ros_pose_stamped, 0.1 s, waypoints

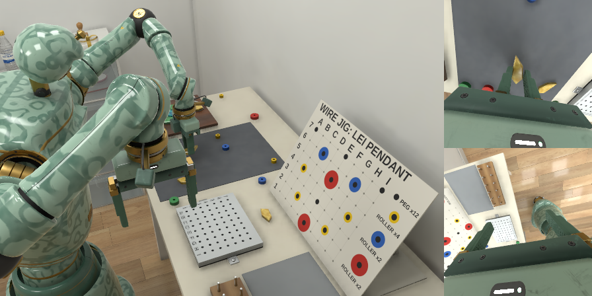R 419 -400 314, 0 1 -100, -97 -26 -1, 110. L 462 170 51, 1 -1 -100, 35 -94 1, 23. Base. Camera 505 -966 812, 4 83 -56, 99 -9 -5
right_pose: {position: {x: 0.4191, y: -0.3997, z: 0.3137}, orientation: {x: -0.793, y: 0.609, z: 0.000, w: 0.004}}
right_gripper: {position: 0.1100}
left_pose: {position: {x: 0.4620, y: 0.1702, z: 0.0512}, orientation: {x: 0.984, y: 0.178, z: 0.002, w: 0.005}}
left_gripper: {position: 0.0235}
base: {forward: 0.0000, left: 0.0000, turn_left: 0.000}

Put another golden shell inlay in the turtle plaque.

right_pose: {position: {x: 0.4189, y: -0.3993, z: 0.3139}, orientation: {x: -0.794, y: 0.608, z: 0.002, w: 0.001}}
left_pose: {position: {x: 0.4547, y: 0.2803, z: 0.0639}, orientation: {x: 0.917, y: 0.399, z: 0.003, w: 0.004}}
left_gripper: {position: 0.0146}
base: {forward: -0.0004, left: 0.0001, turn_left: 0.000}
